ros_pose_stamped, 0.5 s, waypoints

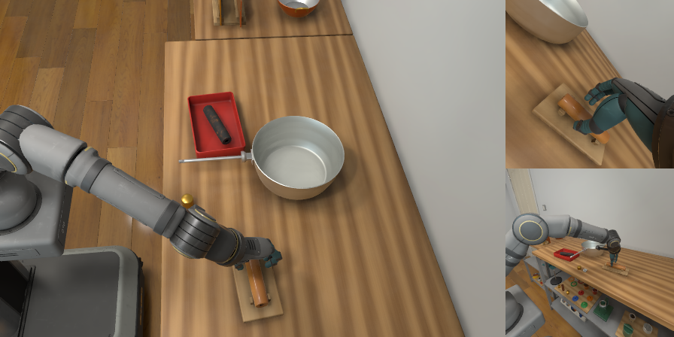R 597 -221 47, 0 0 -100, 99 11 0, 42, tips 12 12 105, 20 66 105, 6 66 106. Base. Camera 523 -580 868, 9 58 -81, 99 -11 4
pose: {position: {x: 0.5968, y: -0.2205, z: 0.0470}, orientation: {x: 0.667, y: 0.745, z: 0.001, w: 0.000}}
gripper: {position: 0.0418}
thumb: {thumb_x: 0.0123, thumb_y: 0.0119, thumb_z: 0.1046}
index: {index_x: 0.0201, index_y: 0.0663, index_z: 0.1052}
middle: {middle_x: 0.0059, middle_y: 0.0662, middle_z: 0.1056}
base: {forward: 0.0000, left: 0.0000, turn_left: 0.000}

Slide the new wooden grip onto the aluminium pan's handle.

pose: {position: {x: 0.5967, y: -0.2203, z: 0.0281}, orientation: {x: 0.667, y: 0.745, z: 0.001, w: 0.000}}
gripper: {position: 0.0407}
thumb: {thumb_x: 0.0123, thumb_y: 0.0137, thumb_z: 0.1046}
index: {index_x: 0.0201, index_y: 0.0649, index_z: 0.1052}
middle: {middle_x: 0.0054, middle_y: 0.0643, middle_z: 0.1056}
base: {forward: -0.0001, left: 0.0000, turn_left: 0.000}
